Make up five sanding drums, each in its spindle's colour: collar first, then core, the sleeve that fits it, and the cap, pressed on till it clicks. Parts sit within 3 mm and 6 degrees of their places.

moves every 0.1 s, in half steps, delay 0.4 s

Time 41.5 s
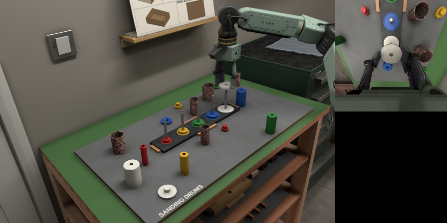C529 R547612501501600500436500577052e633573485

R500504500
R500508500
R502510500
R500512500
R500514500
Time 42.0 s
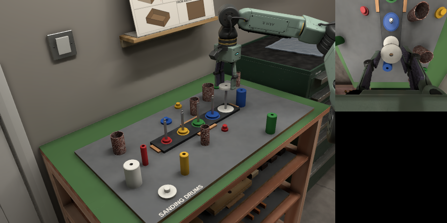C529 R547612501500600500436500577052e633573485

R500518500
R500528500
R500542500
R500554500
R500560500
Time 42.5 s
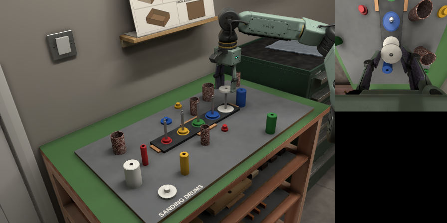C529 R547615501500600500436500577052e634574485

R500558500
R500550500
R500538500
R500524500
hold
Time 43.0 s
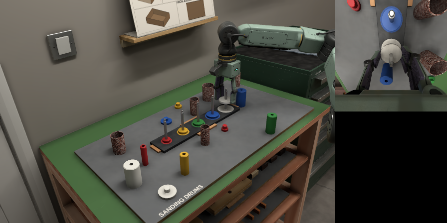C529 R547628501500600500436500577052e635580487

R500502500
hold
hold
R500500500500500500513
hold
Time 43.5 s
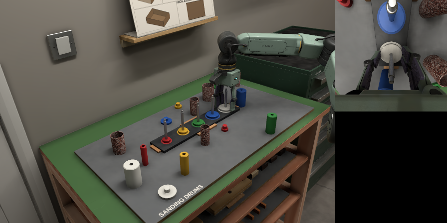C529 R547635501500600500436500577052e636584487

hold
hold
hold
hold
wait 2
R500484500
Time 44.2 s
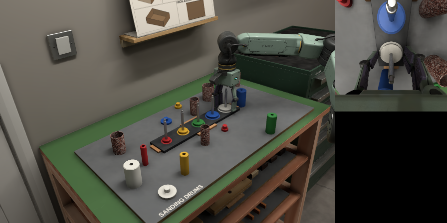C529 R547635501500600500436500577066e636584487

R500464500
R500434500
R498412498500500500467
R488402486
R471406470
R446430447
R430462431
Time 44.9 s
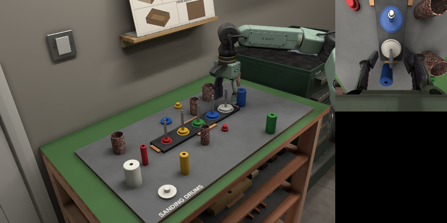C529 R547625501500600500436500577066e635580487

R419486420
R419500420
R419504418
R419504418500500500500
R419504420
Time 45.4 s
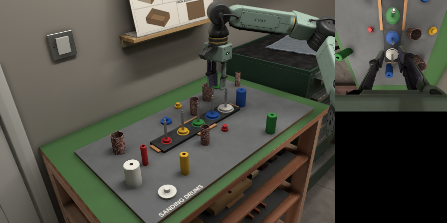C529 R535607489500600500436500577032e624569485

R415504417
R417504417e402514490
R419504418e401520488
R419506418
R419504418
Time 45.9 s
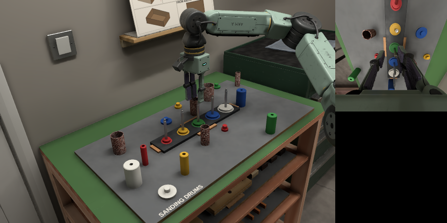C529 R513608467501600500436500577033e603564484

R419504418
R419506420
R421508422
R426512426
R443526443
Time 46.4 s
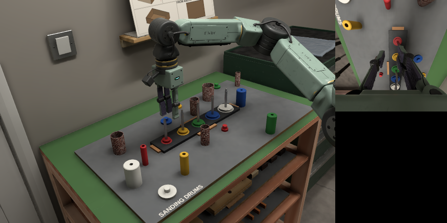C529 R492609445501600500436500577033e576565479

R460538461
R480536481
R493526495
R500514500
hold
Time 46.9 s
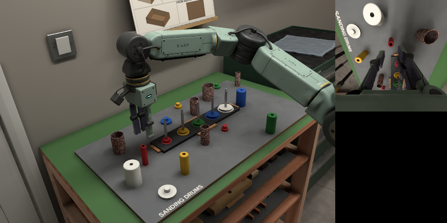C529 R473615426501600500436500576033e553567465

hold
hold
R500514500
R500526500
R500536500
R500536500500500500480
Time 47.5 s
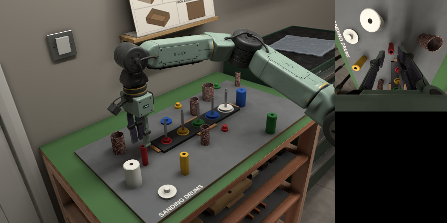C529 R472618425500600500436500577033e552569465

R500528500
R500514500
hold
hold
R500490502
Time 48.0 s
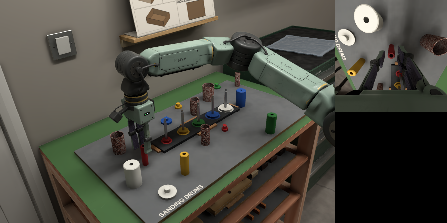C529 R472625425500600500435500576029e552572466

R501474504
R507450511
R515430522
R524422537
R532424550
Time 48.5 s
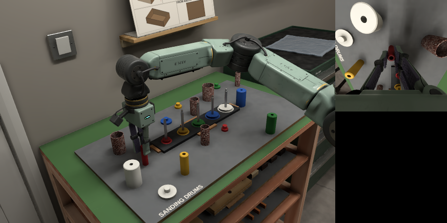C529 R472626425500600500436500576017e552572466

R539430563
R542438568
R542450568
R541460563
R530484548
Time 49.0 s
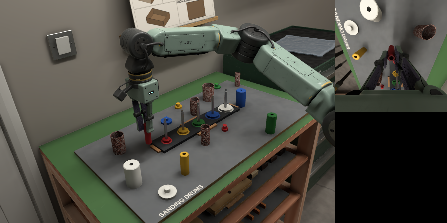C529 R478607434500600500436500576017e561564469

R520508533
R510520517
R503518506
R500510500
R500504500
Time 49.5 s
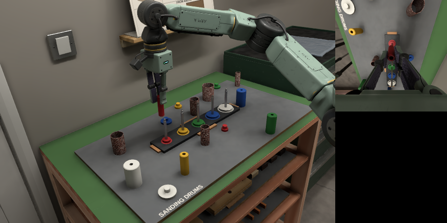C529 R487597449500600500436500576017e571561473

hold
hold
R500504498
R498508498
R500512500
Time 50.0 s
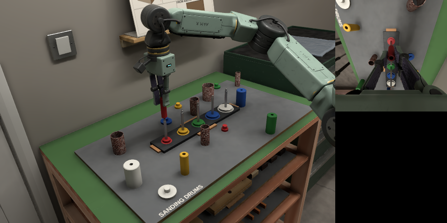C529 R488600452500600500436500576017e572562475

R500514500
R500514500
R500516500
R500526500
R500540500
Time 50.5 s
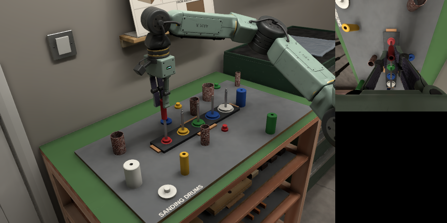C529 R488602451500600500436500576017e572563476

R500550500
R500556500
R500552500
R500544502
R500532500
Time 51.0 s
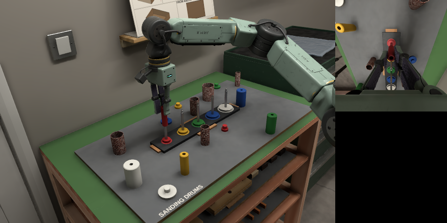C529 R488610451500600500436500577017e573566477

R500520500
R500508500
hold
hold
R500500500500500500513
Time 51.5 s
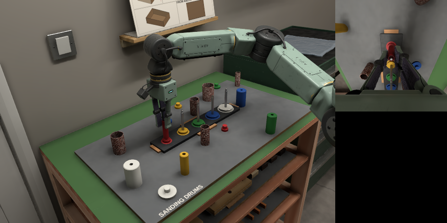C529 R488621451500600500436500576017e573571480

hold
hold
hold
hold
hold
hold
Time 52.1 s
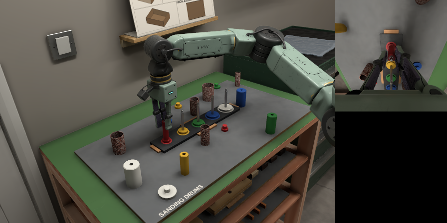C529 R488622451500600500436500576029e573572480

hold
R500486500
R500470498500500500509
R505446489
R510432471
R521444440
R529472415
R534498403e489498493
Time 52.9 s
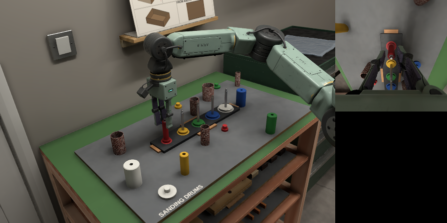C529 R488619451500600500436500577031e573570480

R535512399e478518497
R534522405e476516495
R531526413
R525530430
R519534448
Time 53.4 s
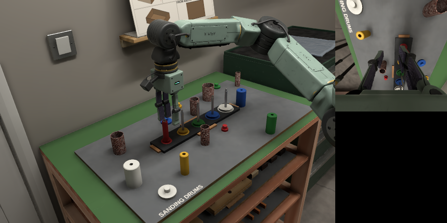C529 R495609432500600501436499576039e571565476

R509528473
R503522488
R500512498
hold
hold
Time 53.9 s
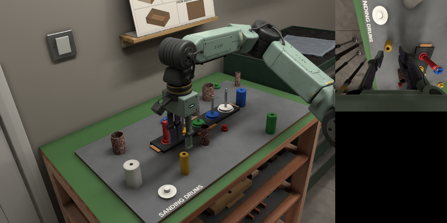C529 R501615414500600501436499577039e568566474

R500512500
R500526500
R500536500
R500536500500500500480
R500528500
